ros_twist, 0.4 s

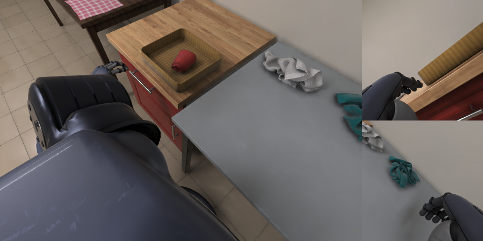R 476 -376 984, 17 5 -98, 95 26 18, 59, tips 15 10 125, 21 84 126, 4 84 126, -12 85 122, -27 87 109. L 226 624 794, 70 12 -70, -69 -12 -71, 96, tips 15 12 123, 21 -104 125, 4 -106 125, -13 -107 122, -28 -103 103. Base. Head 50 60. Camera 93 51 1344, 32 38 -87, 77 -64 0

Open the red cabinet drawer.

right_twist: {linear: {x: 0.000, y: 0.000, z: -0.002}, angular: {x: 0.00, y: 0.00, z: 0.00}}
right_gripper: {position: 0.060}
right_thumb: {thumb_x: 0.000, thumb_y: 0.000, thumb_z: 0.000}
right_index: {index_x: 0.000, index_y: 0.000, index_z: 0.000}
right_middle: {middle_x: 0.000, middle_y: 0.000, middle_z: 0.000}
right_ring: {ring_x: 0.000, ring_y: 0.000, ring_z: 0.000}
right_little: {little_x: 0.000, little_y: 0.000, little_z: 0.000}
left_twist: {linear: {x: 0.000, y: 0.000, z: -0.016}, angular: {x: 0.00, y: 0.00, z: 0.00}}
left_gripper: {position: 0.096}
left_thumb: {thumb_x: 0.000, thumb_y: 0.000, thumb_z: 0.000}
left_index: {index_x: 0.000, index_y: 0.000, index_z: 0.000}
left_middle: {middle_x: 0.000, middle_y: 0.000, middle_z: 0.000}
left_ring: {ring_x: 0.000, ring_y: 0.000, ring_z: 0.000}
left_little: {little_x: 0.000, little_y: 0.000, little_z: 0.000}
cmd_vel: {linear: {x: 0.000, y: 0.000}, angular: {z: 0.000}}
head: {pan: 0.00, tilt: 0.00}
